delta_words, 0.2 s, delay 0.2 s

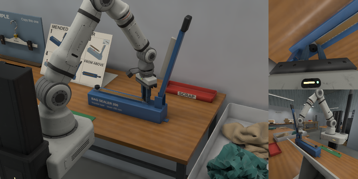R 43 904 1521, -1 100 -1, -53 0 85, 25. Base. Camera 1803, -1 49 87, 100 1 0

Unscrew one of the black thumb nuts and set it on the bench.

R up 1 tipaway 1 ccw 58 close 8 B500500500
